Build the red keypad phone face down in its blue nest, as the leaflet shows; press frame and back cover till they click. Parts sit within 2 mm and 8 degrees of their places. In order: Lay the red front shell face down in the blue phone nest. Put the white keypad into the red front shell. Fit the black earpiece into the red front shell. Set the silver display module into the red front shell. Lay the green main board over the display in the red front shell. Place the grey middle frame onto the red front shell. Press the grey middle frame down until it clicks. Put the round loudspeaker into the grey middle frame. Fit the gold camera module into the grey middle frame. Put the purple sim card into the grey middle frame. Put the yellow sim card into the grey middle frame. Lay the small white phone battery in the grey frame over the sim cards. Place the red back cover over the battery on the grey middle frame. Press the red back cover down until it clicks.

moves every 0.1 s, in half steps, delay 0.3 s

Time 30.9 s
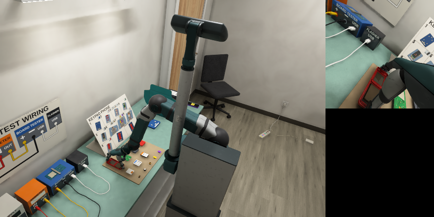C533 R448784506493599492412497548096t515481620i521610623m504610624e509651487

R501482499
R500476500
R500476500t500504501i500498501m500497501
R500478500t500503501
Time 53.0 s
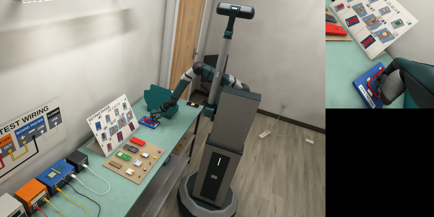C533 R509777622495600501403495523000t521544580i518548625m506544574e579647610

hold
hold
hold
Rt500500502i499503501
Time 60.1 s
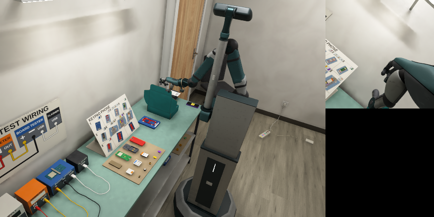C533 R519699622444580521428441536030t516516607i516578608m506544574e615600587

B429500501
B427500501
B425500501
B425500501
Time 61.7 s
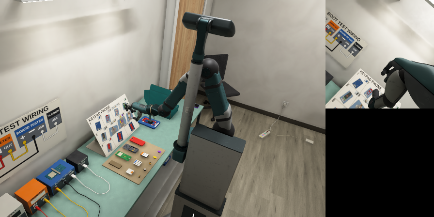C533 R468699525444580521428441535030t516516607i516578608m506544574e564600491

B492500500
hold
hold
hold
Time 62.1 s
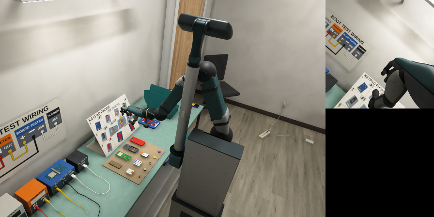C533 R463699517444580521428441535030t516516607i516578608m506544574e559600482

hold
hold
hold
R506512500497500497500
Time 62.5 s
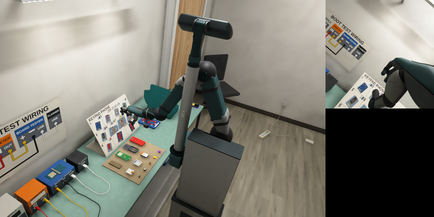C533 R463699517444580521428441535030t516516607i516578608m506544574e558600481

R509530497496500493500
R514552497494500489500
R520570497493502484500
R525588497492502480500
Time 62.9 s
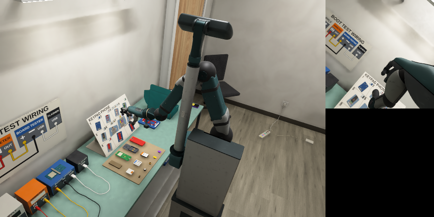C533 R464701517445581520427442536030t516516607i516578608m506544574e558600481

R530598496489502477500
R530600496488502476500
R530600496488502476500
R530600496489502477500
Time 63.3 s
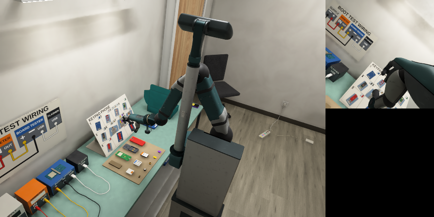C533 R469717516456588516421453539030t516516607i516578608m506544574e552604484

R530602496489504477500
R531602498489504477500
R528600498489504477500
R530602496488502476500
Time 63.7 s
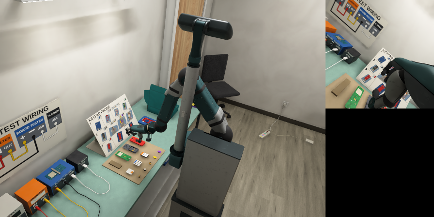C533 R476739515471595509415471544030t516516607i516578608m506544574e542612489

R528600498489502477500
R525594497490502481500
R521584499492502486500
R514564500496502490500
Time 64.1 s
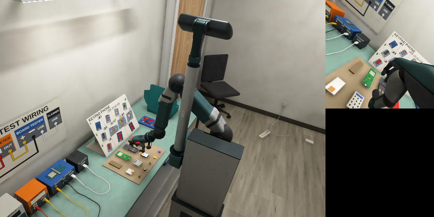C533 R482761514488599501413489548030t516516607i516578608m506544574e532623495

R506542500
R501524499
R500512500500500500500
hold
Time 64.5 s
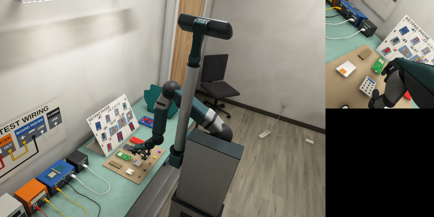C533 R486777513497600496413500549030t516516607i516578608m506544574e525636499

R500500500
hold
R500500500
R500502500
R497510494
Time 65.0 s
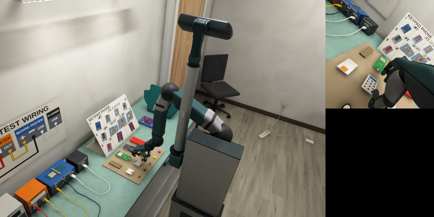C533 R486779513498600496413500549030t516516607i516578608m506544574e523639500

R494520489500498500500
R494526489
R494528491500498500500
R496524493
R499520496
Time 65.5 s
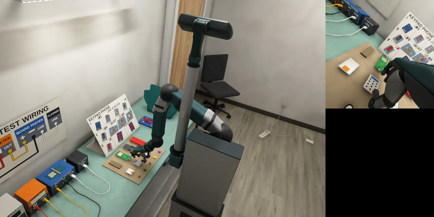C533 R486781512497600496413500548030t516516607i516578608m506544574e522641500

R501514499
R500508500
hold
hold
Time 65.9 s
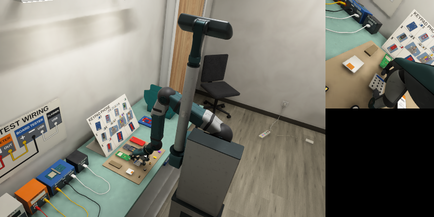C533 R485786511498600496412500548030t516516607i516578608m506544574e520646500

Rt500503499i500495500
Rt500504499
Rt501505499i501495500
hold
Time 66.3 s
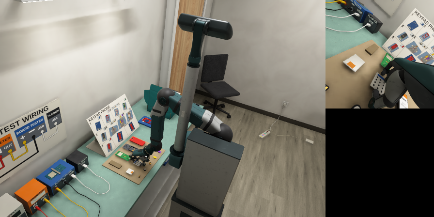C533 R485787511497600496412500548030t516516607i516578608m506544574e519647500

Rt500502500i500497499
R500502500t500503499i501496498m500500497
R500500500
R500496500t500505499i501495499m500500497
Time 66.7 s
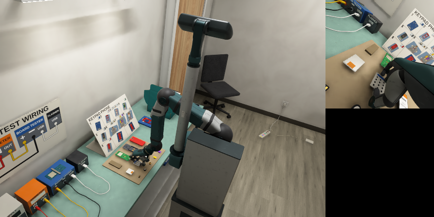C533 R485787511497600496412500548026t517518607i517575608m506544574e519647500

R500490500m500500497
R501480499t500506499i501494499m500500497
R501474499i501493498m500500497
R501476499
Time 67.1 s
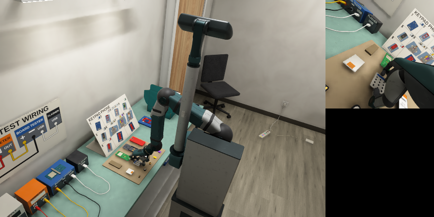C533 R485787511497600496412500548026t517519607i517575608m506544571e519647500

R500480500t500507498i500492497m500500497
R500486500
R500490500
R500496500m500500497
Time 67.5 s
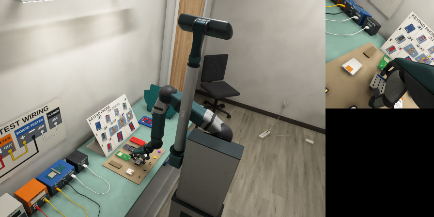C533 R485782511497600496412500548026t516519607i517574608m506544568e521643499

hold
hold
R497486500501500504500m500501499
R493470501501500507500
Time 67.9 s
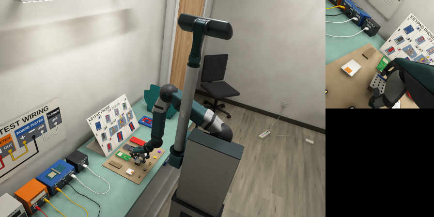C533 R485781511497600496412500548026t517519607i516574608m506544565e522641499

R486448503503502511500
R482430504504502516500
R476416504507500518500
R473406504507500521500
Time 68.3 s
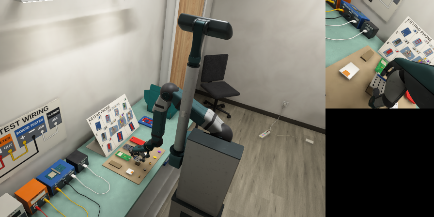C533 R483776511494600497412496548026t517519607i516574608m506545563e523639498

R472400505507502521500
R473400507507502521500
R472400505507502521500
R472402505505500523500
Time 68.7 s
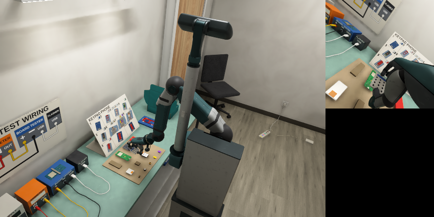C533 R478758512480598501414482548026t517519607i516574608m506545563e529627495

R472402505507500524500
R472400505507500524500
R472400505505500523500
R472402505505500523500
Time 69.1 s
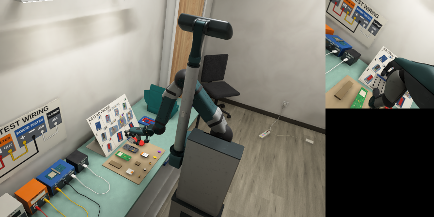C533 R471737514465593506419467548026t517519607i516574608m506545563e538615490

R472406505505500523500
R473412507505500520500
R477426505504500516500
R483442503503500514500
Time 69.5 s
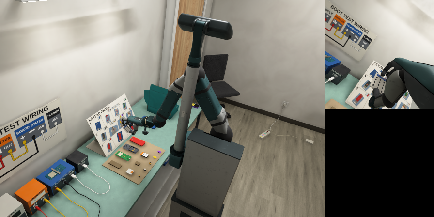C533 R465716515450586510426452546026t517519607i516574608m506545563e548606486

R490462501501500510500
R493478501501500507500
R496488501
hold
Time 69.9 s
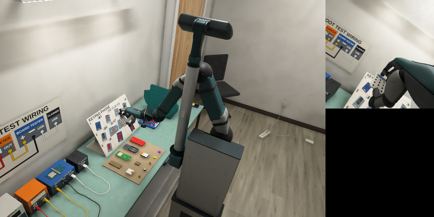C533 R460701516441580512432442545026t517519607i516574608m506545563e555602482

hold
hold
B502500500
B507500500
B514500500
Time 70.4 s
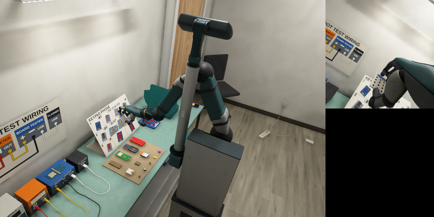C533 R459699516439578513433441545026t517519607i516574608m506545563e556601482

R503500503 B522500500
B530500500
B538500499
B545500499
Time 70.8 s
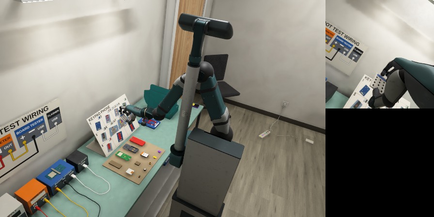C533 R461699519439578513433441545026t517519607i516574608m506545563e557601484

B551500499
B556500499
B562500499
B566500499
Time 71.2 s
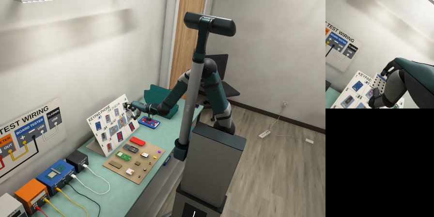C533 R468699532439578513433441545026t517519607i516574608m506545563e564601498

B570500499
B572500499
B574500499
B574500499
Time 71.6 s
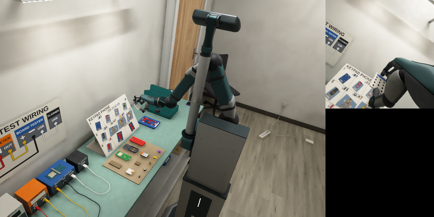C533 R480699555439578513433441545026t517519607i516574608m506545563e576601520

B574500499
B574500499
B572500499
B569500499
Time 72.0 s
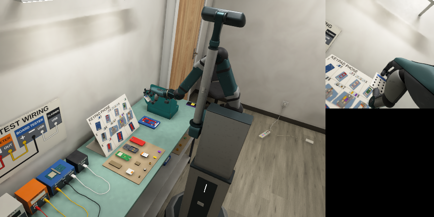C533 R494699582439578513433441545026t517519607i516574608m506545563e590601547

B566500499
B562500499
B556500499
B551500500
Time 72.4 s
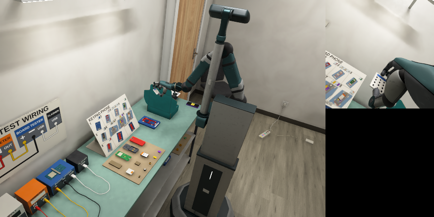C533 R509699609439578513433441545026t517519607i516574608m506545563e604601574

B544500500
B538500500
B530500499
B523500499
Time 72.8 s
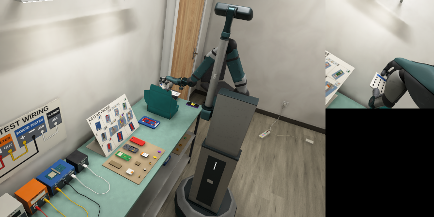C533 R520699631439578513433441546026t517519607i516574608m506545563e616601595

B515500500
hold
B501500509
B500500525
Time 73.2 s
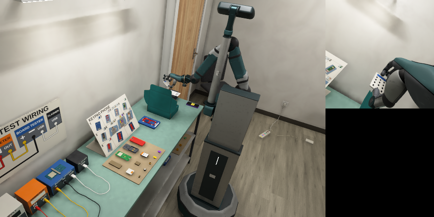C533 R527699643439578513434441546026t517519607i516574608m506545563e622601607

R500500497 B500500542
R500500500 B500500551
B500500548
B500500535
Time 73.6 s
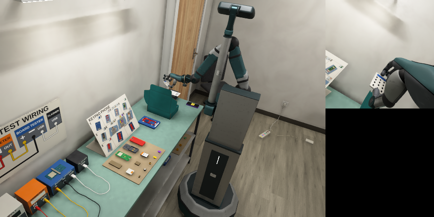C533 R526699641439578512432441544026t517519607i516574608m506545563e622601608

B500500516
R503500503
hold
hold
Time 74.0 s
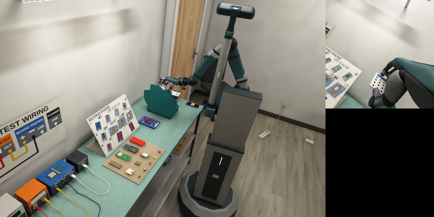C533 R519699623438578504427441534026t517519607i516574608m506545563e619601604

hold
R497514500499500496500
R493530501496500493500
R489554503494500489500
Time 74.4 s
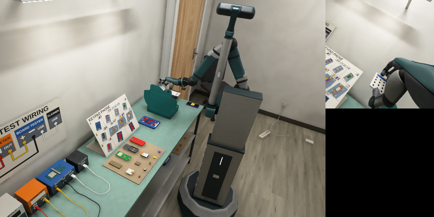C533 R519699623438578503427441534026t517519607i516574608m506545563e619601604

R484576501493500484500
R480592503492500480500
R479600501490502476500
R479604501490502476500
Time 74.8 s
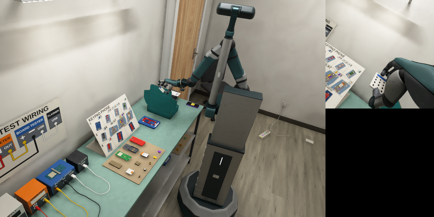C533 R517706623442581502424445536026t517519607i516574608m506545563e615603605

R479604501490502476500t499507498i502493498
R477606503490502476500
R477606503490502476500
R477604503490502476500
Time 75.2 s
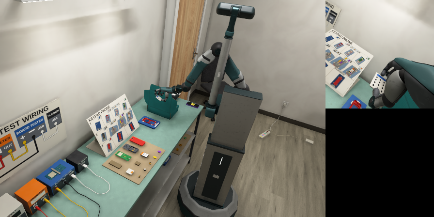C533 R513726623456590496417460539026t517519607i516574608m506545563e602613608

R477604503490502476500
R479604504492504477500
R479604504492504477500
R482598504492504480500
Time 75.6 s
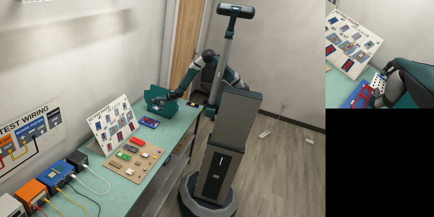C533 R509749623472596490412479543026t516519607i518575608m506545563e590627610

R486586503493502484500
R493564501497502491500
R497544503500500497500
R501526501
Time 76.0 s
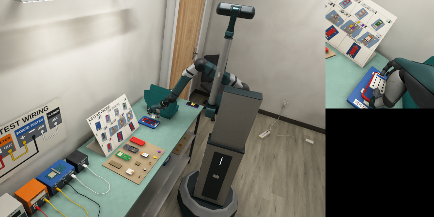C533 R505771623488598484411497545026t515519607i518575608m506545563e580644612

R501512501
R500504500
hold
hold
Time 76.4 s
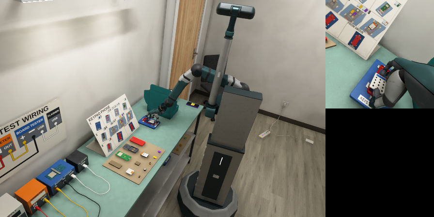C533 R504782624492598483411501546026t515519607i518575608m506545563e577654613

hold
R501504504499504501500
R503508509496508504500
R504510510496508504500t502507498i500493498
R504512510497508503500
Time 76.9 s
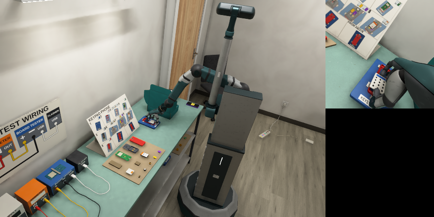C533 R504783624492598483411501546026t515519607i518575608m506545563e577654613

R503512506
R501510501
hold
R500504500500500500500
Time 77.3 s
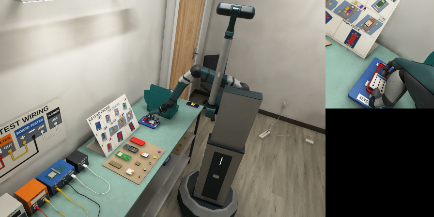C533 R505785625489598481414500551026t517519607i517575608m506545563e577656614

hold
hold
R500500500
hold
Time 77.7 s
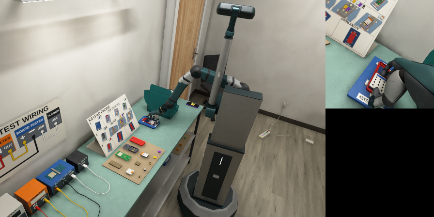C533 R505785626489597481414500551026t517519606i517575608m506545563e577657614

R501500499
hold
hold
hold
Rt499503499i500496499
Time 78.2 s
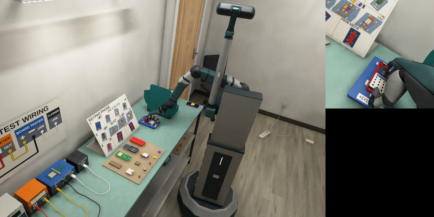C533 R505785626489597481414500551026t517519606i517575608m506545563e577657614

Rt499500500i500499500
Rt499498501i500502500
Rt499497501i500503500
R501500501
hold
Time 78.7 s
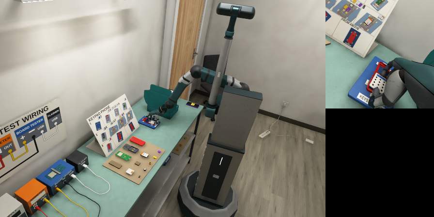C533 R505785625489597481414500551026t517519606i516575609m506545563e577657614

R500496500
R500490500t499499500
R501482501t500500499m500500502
R504474507500502500500i500500499m500499506
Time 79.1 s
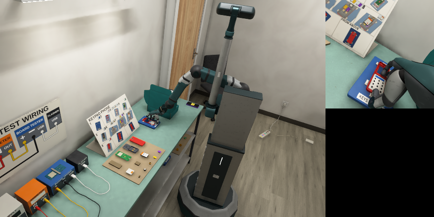C533 R505785626489597481414500551029t517517607i516578608m506545563e577656614

R507472510m500500506
R507474510500502500500m500500506
R506480509m500500506
R503486506500502500500m500499505
